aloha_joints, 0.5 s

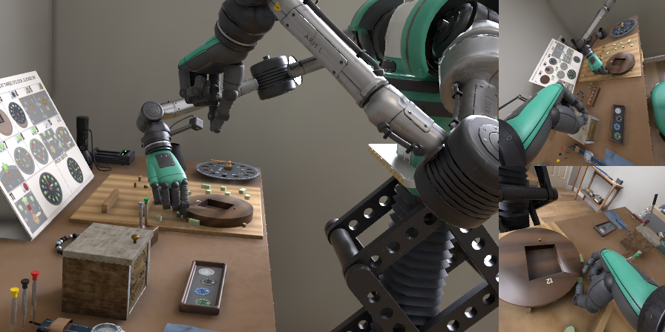R joints 67 24 -81 57 109 -78 -85, 472 -80 798, -16 -6 -99, -39 92 1, 12, tips 17 28 107, 17 66 108, 6 43 74, -10 40 66, -21 39 59. L joints 26 58 -1 124 86 -89 -15, 402 234 1061, 0 0 -100, -57 82 0, 0, tips 14 -41 123, 18 -52 126, 6 -44 68, -10 -42 60, -21 -40 54. Torso joints 291. Base. Camera 386 1011 1206, -5 -97 -26, -99 3 10
[0.455, 1.010, -0.026, 2.169, 1.510, -1.556, -0.270, 0.00, 0.014, -0.041, 0.123, 0.018, -0.052, 0.126, 0.006, -0.044, 0.068, -0.010, -0.042, 0.060, -0.021, -0.040, 0.054, 1.161, 0.419, -1.409, 1.003, 1.903, -1.367, -1.483, 0.12, 0.017, 0.028, 0.107, 0.017, 0.066, 0.108, 0.006, 0.043, 0.074, -0.010, 0.040, 0.066, -0.021, 0.039, 0.059, 0.291, 0.000, 0.000, 0.000]

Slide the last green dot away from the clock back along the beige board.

[0.456, 1.009, -0.026, 2.169, 1.510, -1.557, -0.269, 0.00, 0.015, -0.043, 0.122, 0.019, -0.049, 0.125, 0.006, -0.044, 0.068, -0.010, -0.042, 0.060, -0.021, -0.040, 0.054, 1.150, 0.410, -1.408, 0.983, 1.899, -1.360, -1.500, 0.06, 0.017, 0.033, 0.107, 0.017, 0.061, 0.108, 0.006, 0.044, 0.074, -0.010, 0.040, 0.066, -0.021, 0.039, 0.059, 0.291, 0.000, 0.000, 0.000]
